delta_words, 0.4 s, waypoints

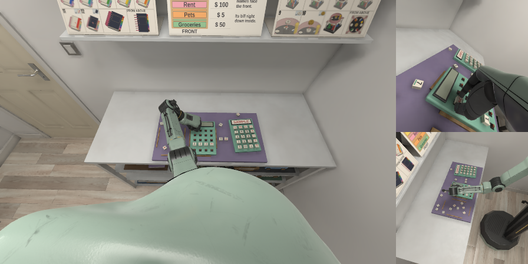R -20 847 553, 9 100 -1, 99 -9 -5, 7, tips 19 38 149, 21 73 150, 9 54 76, -14 52 68. Base. Camera 1754, 0 85 53, 100 0 0

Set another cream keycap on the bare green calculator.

R left 1 down 1 tipaway 0 open 2t500499500i500501500m500499500r500499500 B500500500
